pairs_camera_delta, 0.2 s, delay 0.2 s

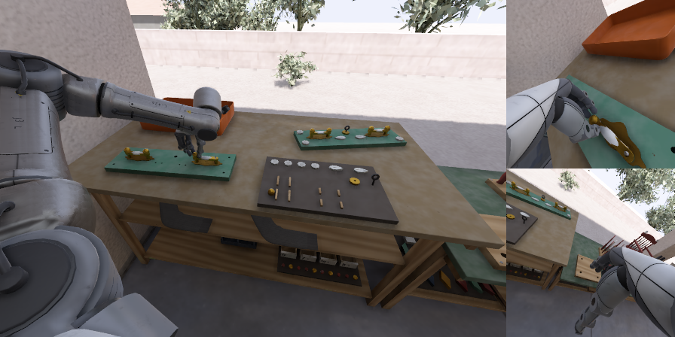R 613 125 206, 0 78 63, 49 -54 68, 104, tips 9 -10 133, 25 112 135, 7 113 135, -11 113 131. L -213 -58 738, 0 78 62, 87 31 -39, 22, tips 15 -32 135, 26 -69 136, 7 -69 135, -11 -43 71. Base. Head 29 39. Camera 482, 0 -78 -63

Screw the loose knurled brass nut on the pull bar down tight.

R: position x=+0 y=+0 z=+0 | L: position x=+0 y=+0 z=+0 rotation rx=+0.0 ry=+0.0 rz=+0.1 grip=-22 thumb thumb_x=+0 thumb_y=-5 thumb_z=+0 index index_x=+0 index_y=+9 index_z=+0 middle middle_x=+0 middle_y=+5 middle_z=+0 ring ring_x=+0 ring_y=+0 ring_z=-1 | base forward=+0 left=+0 turn_left=+0.0 | head pan=-0.2 tilt=+0.0
